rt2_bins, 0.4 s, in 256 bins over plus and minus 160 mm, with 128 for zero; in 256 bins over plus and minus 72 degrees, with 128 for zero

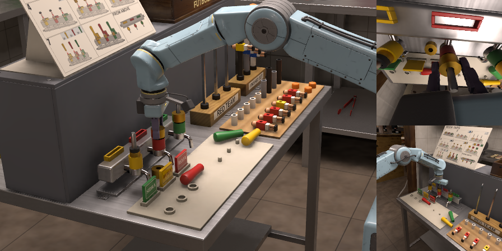R 746 12 107, -1 0 -100, 29 -96 0, 36. Base. Camera 8 1260 741, 42 -82 -39, -89 -44 -4

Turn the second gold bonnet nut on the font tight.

0 133 129 128 128 128 93 163 128 128 128
